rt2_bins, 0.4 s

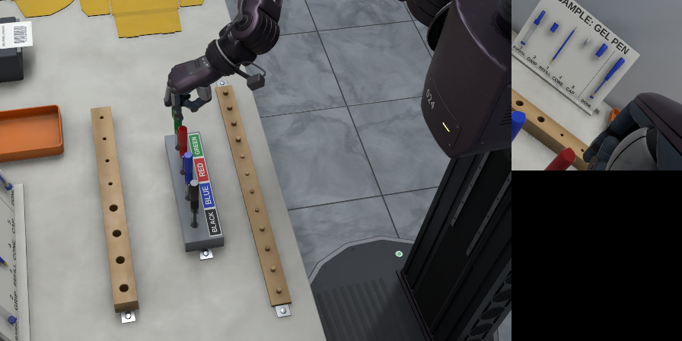R 511 -174 176, 20 9 -98, 98 -5 20, 0, tips 17 37 67, 14 42 105, 5 36 62, -9 34 55, -19 32 50. Base. Camera 670 664 1146, -21 -57 -80, -96 27 6

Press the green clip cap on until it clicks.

0 126 100 125 128 128 128 255 128 128 128 128 126 128 128 128 128 128 128 128 128 128 128 128 128 128
